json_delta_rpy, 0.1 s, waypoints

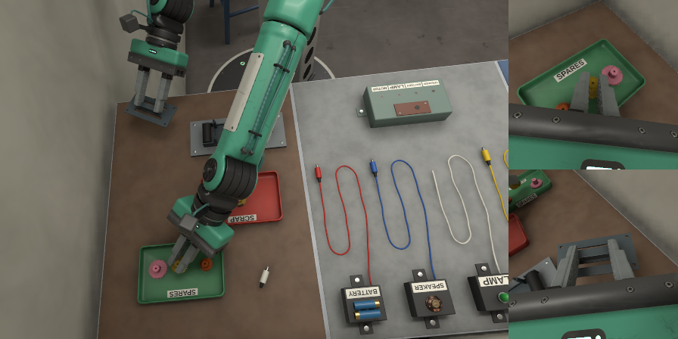R 486 -4 94, 82 14 -56, 16 -99 -1, 39. L 719 238 50, 80 -13 -58, -15 -99 0, 11. Base. Camera 679 434 691, -28 -25 -93, -54 84 -7

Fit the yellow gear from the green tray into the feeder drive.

{"right": {"position": {"x": -0.3, "y": 0.0, "z": 0.8}, "rotation": {"roll": 0.1, "pitch": 0.0, "yaw": 0.5}, "grip": 0.26}, "left": {"position": {"x": -65.7, "y": -13.9, "z": 40.1}, "rotation": {"roll": 0.4, "pitch": 0.0, "yaw": -7.7}, "grip": 0.07}, "base": {"forward": -0.1, "left": -0.2, "turn_left": 0.0}}
